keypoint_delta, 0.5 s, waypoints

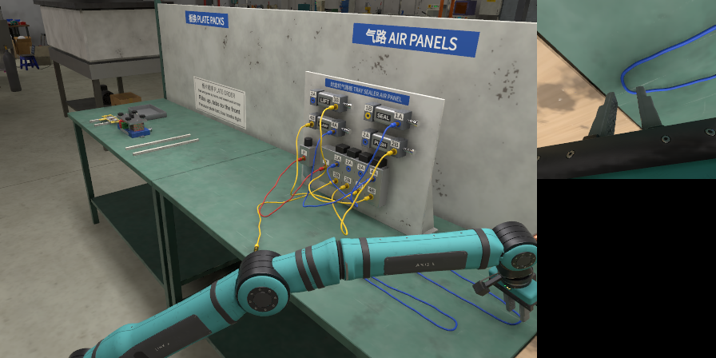R 604 705 791, 34 93 15, -38 0 92, 28. Base. Camera 1597, 0 41 91, 100 0 0

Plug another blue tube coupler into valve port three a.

R461430503 B500500500
